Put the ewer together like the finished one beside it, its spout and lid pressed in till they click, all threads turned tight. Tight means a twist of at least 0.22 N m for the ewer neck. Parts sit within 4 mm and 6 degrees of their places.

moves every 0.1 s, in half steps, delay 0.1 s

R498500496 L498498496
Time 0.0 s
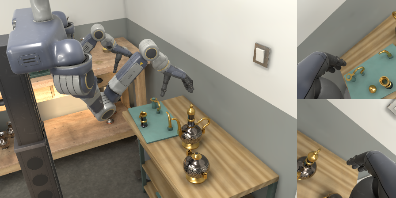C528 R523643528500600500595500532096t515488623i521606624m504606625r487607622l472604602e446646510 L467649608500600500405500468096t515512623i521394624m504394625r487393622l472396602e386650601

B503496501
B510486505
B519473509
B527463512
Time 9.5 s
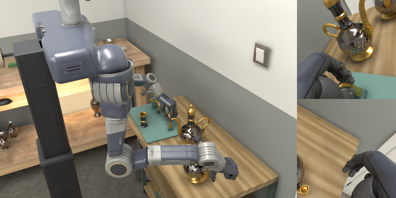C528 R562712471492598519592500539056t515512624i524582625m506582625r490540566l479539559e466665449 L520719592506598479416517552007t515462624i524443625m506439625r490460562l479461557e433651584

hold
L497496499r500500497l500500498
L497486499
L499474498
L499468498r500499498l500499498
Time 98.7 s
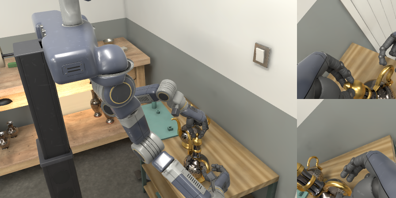C528 R551707475467526591594500535030t515524624i524569626m507569625r490540566l479539559e491661459 L542681500503600500400503504007t515464624i523442625m505441624r490457556l478458551e454662541

L498506501
L498512501
L496520502
L496528502
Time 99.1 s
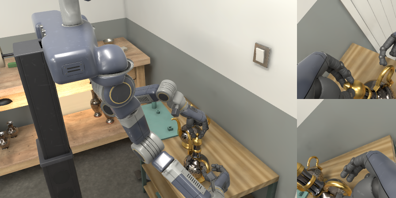C528 R551707475467526591594500535030t515524624i524569626m507569625r490540566l479539559e491661459 L542681500504600500400504504007t515464624i523442625m505441624r490457556l478458551e454662541

R500500500 L496534502
L494536501500500504500t501485495i499505499m501504500
L494536501t502486495i499504499m501503501
L494534501t501491498i500501500m501500502r500500501l501501501
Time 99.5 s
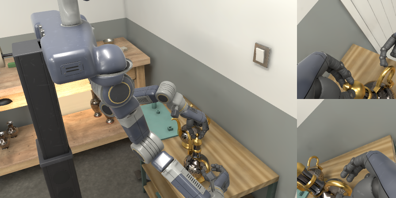C528 R551706475467526591594499535030t515524624i524569626m507569625r490540566l479539559e491661459 L543682500505600499400505504007t515465624i523444624m505443622r490457556l478458551e453662541

L494526501t500494498i500499500m500499502r500501502l501501502
L493514499r500501503l501501503
L493504499
L494494501i500501500r500501502l500501502
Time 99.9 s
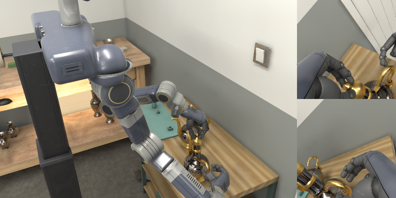C528 R551707475467526591594500535030t515524624i524569626m507569625r490540566l479539559e491661459 L542682500504600499400504504009t515466624i523442625m506442622r490458558l479459553e454662541

L494494501
Lt500492498i499503499m500502500
Lt501492498i499505499m500504499r500499499l500499499
Lt501491498i499506498m500505498r500499498l501499498
